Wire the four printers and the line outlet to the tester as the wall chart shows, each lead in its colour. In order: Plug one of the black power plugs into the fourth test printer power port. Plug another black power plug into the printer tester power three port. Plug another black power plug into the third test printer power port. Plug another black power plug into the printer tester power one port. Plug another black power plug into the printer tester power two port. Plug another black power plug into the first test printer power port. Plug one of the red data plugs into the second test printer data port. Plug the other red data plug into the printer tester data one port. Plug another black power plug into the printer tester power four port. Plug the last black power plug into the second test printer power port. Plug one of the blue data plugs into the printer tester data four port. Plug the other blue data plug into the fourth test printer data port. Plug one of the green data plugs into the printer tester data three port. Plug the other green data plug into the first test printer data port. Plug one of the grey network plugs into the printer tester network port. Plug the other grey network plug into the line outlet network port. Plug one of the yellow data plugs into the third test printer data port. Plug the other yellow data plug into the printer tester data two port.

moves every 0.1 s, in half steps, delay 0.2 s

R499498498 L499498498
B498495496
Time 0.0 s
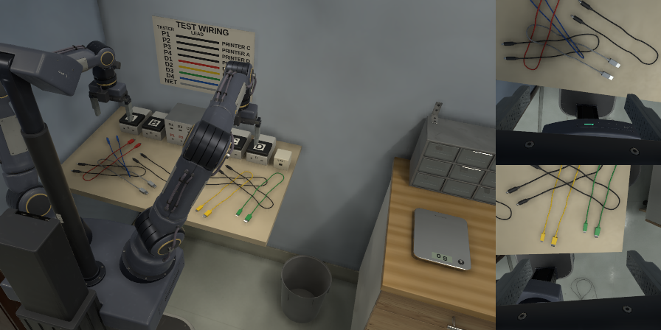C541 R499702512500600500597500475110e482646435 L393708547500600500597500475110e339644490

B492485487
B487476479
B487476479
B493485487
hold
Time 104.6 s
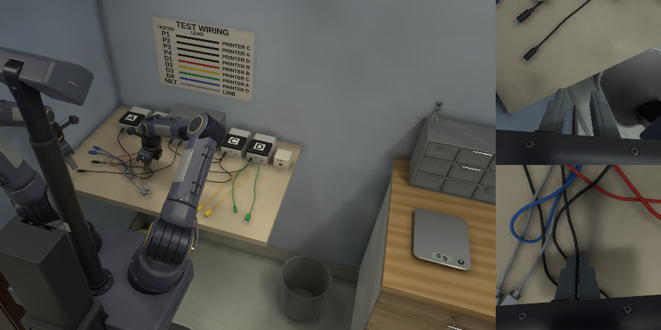C541 R411774554476597508531500595002e476686500 L354747528516598514567500426027e333643457

R552498477
R552498477e543496479
R552500477
R551500479
R551498479
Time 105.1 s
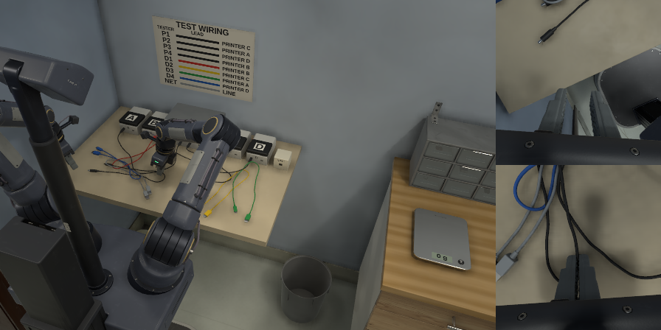C541 R425774549476597508531500595002e487683494 L354747528516598514567500426027e333643457

R549498478
R548498478
R543498481
R533498486
R517500492498500499500
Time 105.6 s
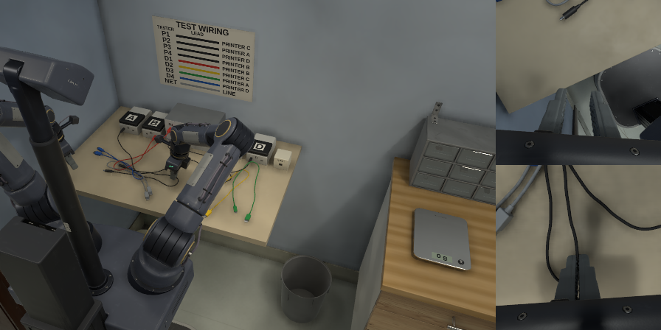C541 R439774543476597508531500595002e497680486 L354747528516598514567500426027e333643457

hold
R501498498
hold
hold
L511506513499504502473
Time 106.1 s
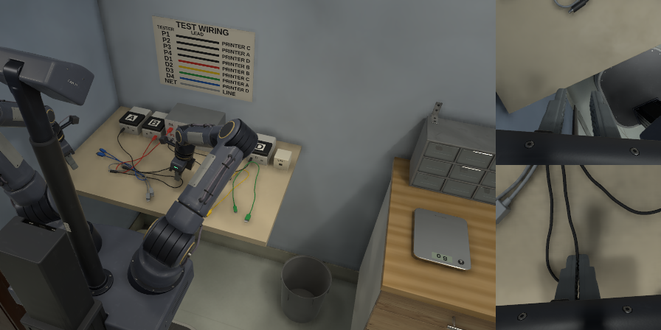C541 R442774542476597508531500595002e499680484 L354747528516598514567500426027e333643457

L523514531499508502500
L534522551497516503500
L543526563496522505500
L554532577495532509500
L560536585495538509500
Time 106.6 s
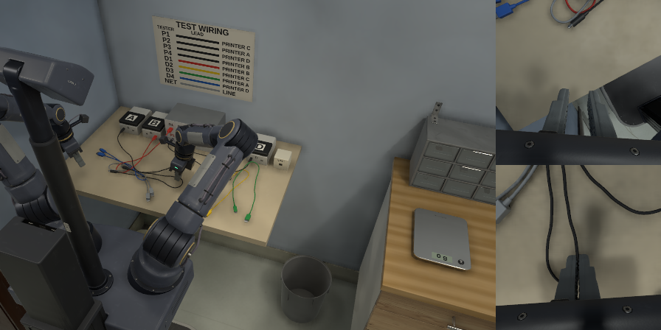C541 R442774542476597508531500595002e499680484 L358750534515598512562500421021e331644468

L558542584495538511500
L554544577497536510500
L546544566500530508500
L535542553500522506500
L527538538501514504500
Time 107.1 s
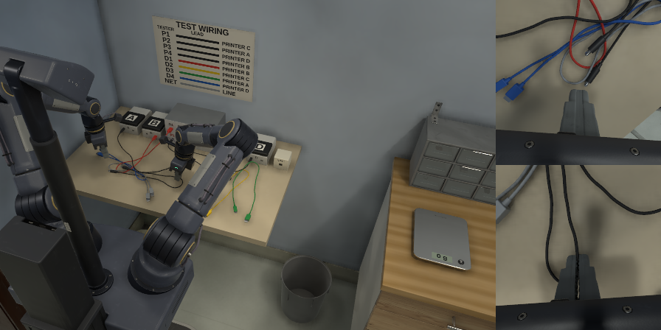C541 R442774542476597508531500595002e499679484 L375762558508600502530499405000e335655502

L519536528501508502500
L509534513
L501536502
L499528498
L499520498
